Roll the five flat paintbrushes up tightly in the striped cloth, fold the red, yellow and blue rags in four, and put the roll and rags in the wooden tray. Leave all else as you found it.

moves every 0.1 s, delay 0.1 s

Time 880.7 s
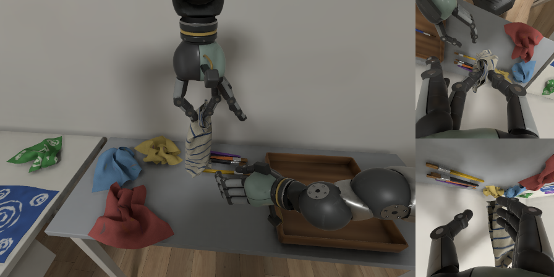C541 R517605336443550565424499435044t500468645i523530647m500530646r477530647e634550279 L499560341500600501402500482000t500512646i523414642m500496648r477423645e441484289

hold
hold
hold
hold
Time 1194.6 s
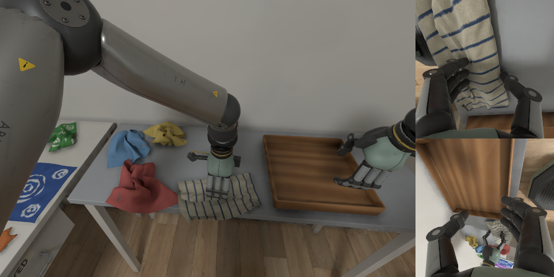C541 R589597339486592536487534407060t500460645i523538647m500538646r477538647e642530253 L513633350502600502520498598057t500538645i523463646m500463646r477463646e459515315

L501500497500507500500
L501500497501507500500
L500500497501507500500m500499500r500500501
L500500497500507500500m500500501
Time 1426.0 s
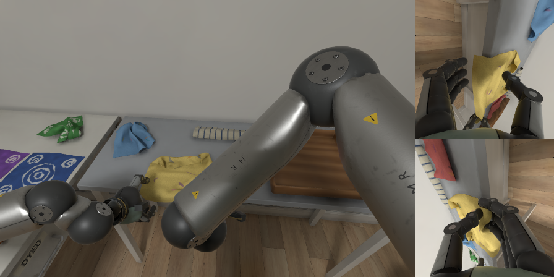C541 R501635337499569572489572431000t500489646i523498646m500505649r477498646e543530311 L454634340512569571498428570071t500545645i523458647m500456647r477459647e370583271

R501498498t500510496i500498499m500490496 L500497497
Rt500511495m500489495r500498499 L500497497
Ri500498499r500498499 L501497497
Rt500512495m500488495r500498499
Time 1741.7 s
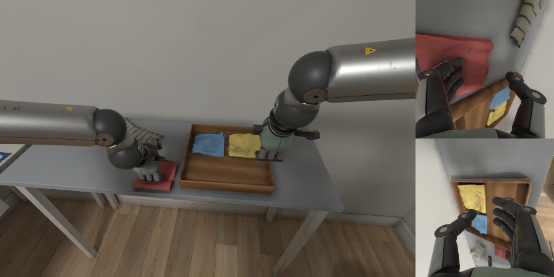C541 R544602361503587550494550413031t500475645i523522647m500523647r477523647e604512294 L459627368504579561505439579080t500550645i523453647m500452647r477452646e391537304

L498501488i500496499e497501498
L498501488r500497500e497501498
L499502488e498501499
L499501488e500501500
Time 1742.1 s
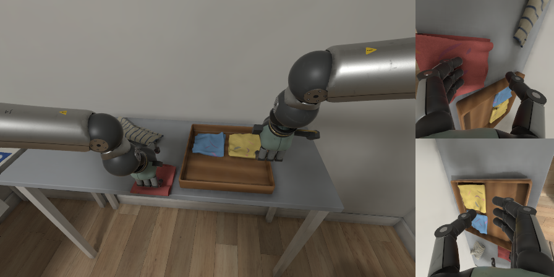C541 R544602361503587550494550413031t500475645i523522647m500523647r477523647e604512294 L458627363504579561505438579080t500550645i523452647m500452647r477451646e390537303

L499501489e500501500
L499501491e497501498
L499501493e498502499
L499501495i500497500r500497501e501501501
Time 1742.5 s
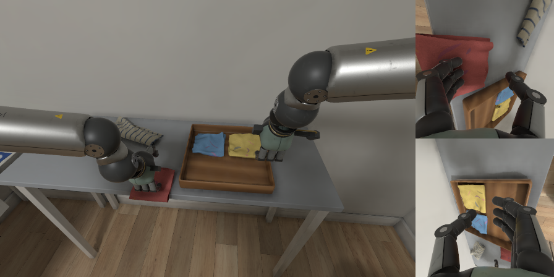C541 R544602361503587550494550413031t500475645i523522647m500523647r477523647e604512294 L458627359504579561505439579080t500550645i523452646m500452647r477452646e389537302

hold
hold
hold
hold
L500499497
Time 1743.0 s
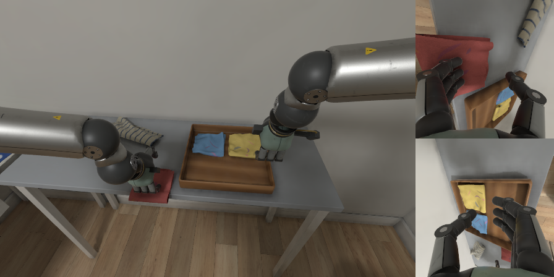C541 R544602361503587550494550413031t500475645i523522647m500523647r477523647e604512294 L458627358504579561505439579080t500550645i523451646m500452647r477452647e389537302

L500496496r500496499
L500491494499501500500m500498500
L500488490i500501500m500501500r500498499
L499490484i500502500r500502500
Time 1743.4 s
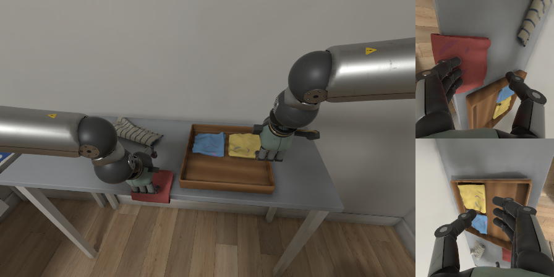C541 R544602361503587550494550413031t500475645i523522647m500523647r477523647e604512293 L458624356505580560506439579082t500550645i523449646m500450647r477449646e388536301

L498495478i500503500m500502500
L498500476
L499503477r500502500
L499507478
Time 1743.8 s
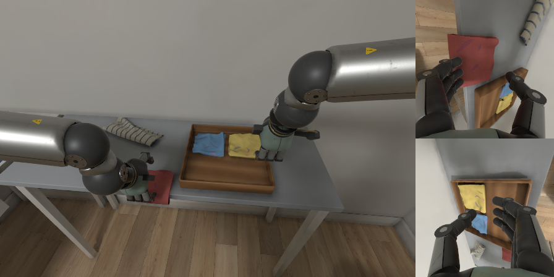C541 R544601361503587550494550413031t500475645i523522647m500523647r477523647e604512294 L457623347505579561506439579080t500549645i523452646m500451647r477451647e387534300

L499511479502500500500e506503506
L499516486503500500500
L500520492504500500500
L501523497505500500500e500527506
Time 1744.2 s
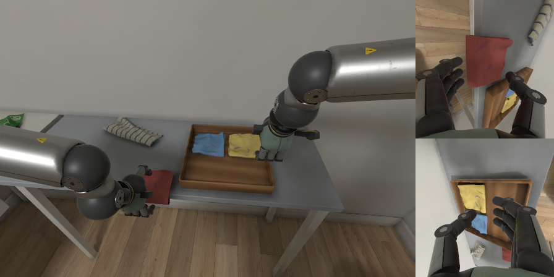C541 R544602361503587550494550413031t500475645i523522647m500523647r477523647e604512294 L456629341505578563506437577081t500550645i523452646m500451647r477452646e388536301

L501522501506500499500e492534501
L501518505505500499500e489529495
L501514507504500500500e492522494
L501508507503500500500e493513495
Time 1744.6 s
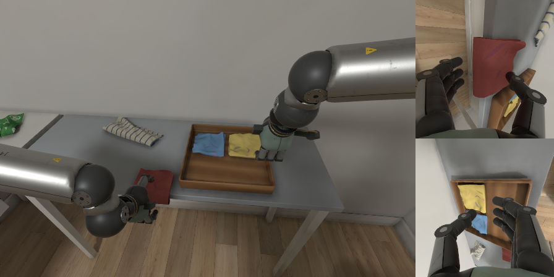C541 R544602361503587550494550413031t500475645i523522647m500523647r477523647e604512294 L457638342505573569505431572080t500550645i523452646m500451647r477452646e386548302

L501503505503500500500e496507495
Le498503498
L501500499
hold
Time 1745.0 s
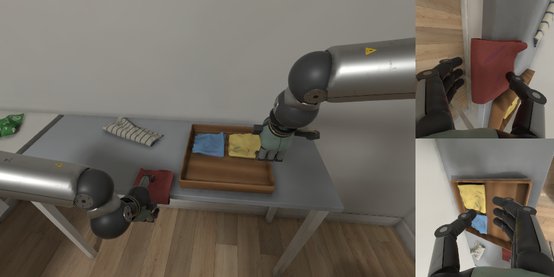C541 R544602361503587550494550413031t500475645i523522647m500523647r477523647e604512294 L456640344504571571505429570080t500550645i523452646m500451647r477452647e384552301

hold
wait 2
L502499499
hold
hold
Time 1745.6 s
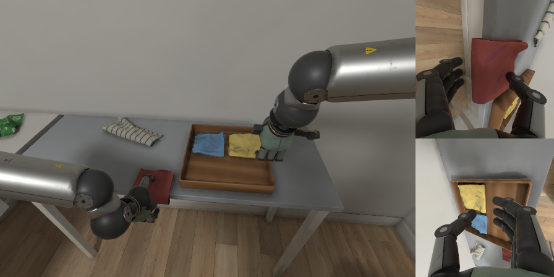C541 R544601361503587550494550413031t500475645i523522647m500523647r477523647e604512294 L457640344505571571505429570080t500550645i523452646m500451647r477452647e385552301

hold
L501498500
L501498502500500499500
L501497505
L501496507501500500500
